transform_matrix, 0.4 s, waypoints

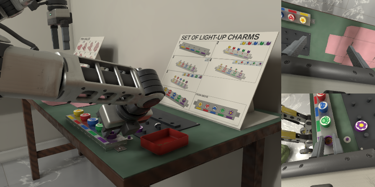R 398 -309 816, 0 77 -64, 100 0 -1, 22. L 403 61 1020, 0 0 -100, 0 100 0, 110. Base. Camera 123 -877 1051, 53 82 -22, 84 -55 -3
right matrix: 0.005 1.000 -0.005 0.398 0.644 0.000 0.765 -0.309 0.765 -0.007 -0.644 0.816; gripper: 0.022
left matrix: -1.000 0.001 0.000 0.403 0.001 1.000 0.000 0.061 0.000 0.000 -1.000 1.020; gripper: 0.110
base: 0.000 0.000 0.000

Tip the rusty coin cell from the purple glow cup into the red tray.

right matrix: 0.003 1.000 -0.003 0.398 0.643 0.001 0.766 -0.309 0.766 -0.004 -0.643 0.831; gripper: 0.000
left matrix: -1.000 0.001 0.000 0.403 0.001 1.000 0.000 0.061 0.000 0.000 -1.000 1.021
